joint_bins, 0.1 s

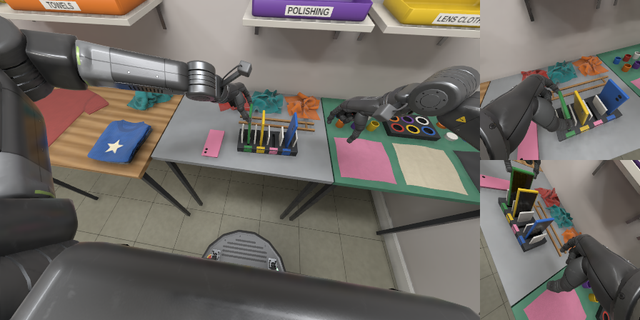R joints 78 65 -68 110 -100 62 -169, 491 -253 171, 0 0 -100, 83 55 0, 50, tips 15 2 125, 15 91 126, 7 44 74, -10 41 66, -21 39 60. L joints 113 36 -118 108 58 -37 104, 534 42 176, 1 -49 -87, -100 -2 0, 43, tips 15 -7 125, 15 -85 125, 6 -45 63, -11 -43 56, -22 -42 51. Torso joints 260. Base. Head 8 54. Camera 98 9 555, 52 8 -85, 14 -99 -1

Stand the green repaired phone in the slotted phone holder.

128 128 128 128 128 128 128 134 128 128 128 128 128 128 128 128 128 128 128 128 128 128 128 128 128 128 128 128 128 128 75 128 128 128 128 128 128 128 128 128 128 128 128 128 128 128 128 128 128 128 128 128
